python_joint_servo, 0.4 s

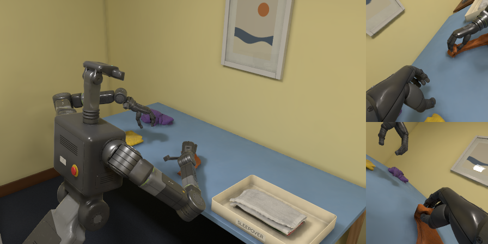R joints 48 28 -56 96 -163 19 -148, 596 16 826, 52 47 -71, 53 48 70, 14, tips 15 33 125, 21 62 126, 4 63 126, -14 63 122, -29 65 110. L joints 85 71 -73 111 82 -50 9, 524 270 922, 15 -9 -98, -83 52 -18, 44, tips 15 -17 124, 21 -76 125, 4 -76 125, -13 -76 122, -28 -79 110. Torso joints 208. Base. Camera -576 -1152 1721, 64 66 -40, 73 -69 3
right.servo_j([0.840, 0.495, -0.982, 1.676, -2.846, 0.328, -2.589])
right.gripper.move(0.014)
right.move_thumb(0.015, 0.033, 0.125)
right.move_index(0.021, 0.062, 0.126)
right.move_middle(0.004, 0.063, 0.126)
right.move_ring(-0.014, 0.063, 0.122)
right.move_little(-0.029, 0.065, 0.110)
left.servo_j([1.492, 1.244, -1.276, 1.934, 1.432, -0.870, 0.151])
left.gripper.move(0.044)
left.move_thumb(0.015, -0.017, 0.124)
left.move_index(0.021, -0.076, 0.125)
left.move_middle(0.004, -0.076, 0.125)
left.move_ring(-0.013, -0.076, 0.122)
left.move_little(-0.028, -0.079, 0.110)
torso.move(0.208)
base.move(0.000, 0.000, 0.000)

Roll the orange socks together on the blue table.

right.servo_j([0.851, 0.486, -0.981, 1.678, -2.845, 0.355, -2.586])
right.gripper.move(0.029)
right.move_thumb(0.015, 0.024, 0.124)
right.move_index(0.021, 0.069, 0.125)
right.move_middle(0.005, 0.069, 0.125)
right.move_ring(-0.013, 0.069, 0.122)
right.move_little(-0.027, 0.071, 0.109)
left.move_index(0.021, -0.076, 0.126)
left.move_ring(-0.013, -0.076, 0.121)
left.move_little(-0.028, -0.079, 0.109)
